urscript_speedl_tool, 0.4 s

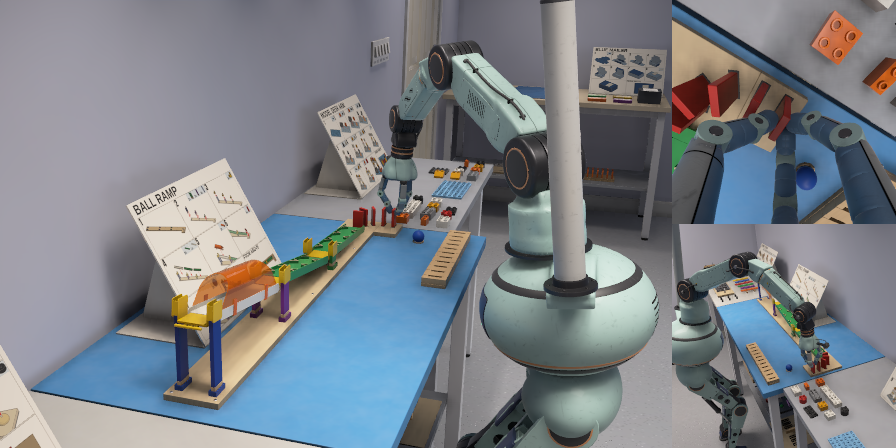R 174 619 2117, -6 100 3, 95 7 -29, 6, tips 0 -14 147, 9 6 146, -6 5 146. Base. Camera 679, 0 30 95, 100 -2 0

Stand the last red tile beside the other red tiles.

speedl(in_tool([-0.001, 0.000, 0.001, 0.00, 0.00, 0.00]), a=5)
rq_move(242)
set_thumb([0.000, -0.012, 0.002])
set_index([0.012, 0.008, 0.002])
set_middle([-0.021, 0.013, 0.004])
set_base([0.000, 0.000, 0.000])
